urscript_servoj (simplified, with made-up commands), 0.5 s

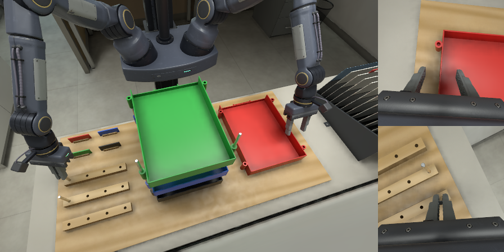R joints 23 40 -11 83 -12 27 -3, 548 -487 88, 32 -12 -94, -36 -93 0, 6. L joints 22 44 0 84 -18 22 -12, 600 392 81, 42 0 -91, 0 -100 0, 60. Torso joints 587. Base. Camera 861 -148 749, -50 17 -85, 28 96 3
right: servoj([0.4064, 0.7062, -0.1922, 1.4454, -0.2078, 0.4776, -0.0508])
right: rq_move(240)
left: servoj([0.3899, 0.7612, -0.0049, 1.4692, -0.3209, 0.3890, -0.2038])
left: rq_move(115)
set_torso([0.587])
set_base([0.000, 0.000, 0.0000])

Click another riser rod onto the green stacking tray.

right: servoj([0.3039, 0.4996, -0.2014, 1.4791, -0.2326, 0.6700, -0.0376])
right: rq_move(254)
set_base([0.000, 0.000, 0.0001])
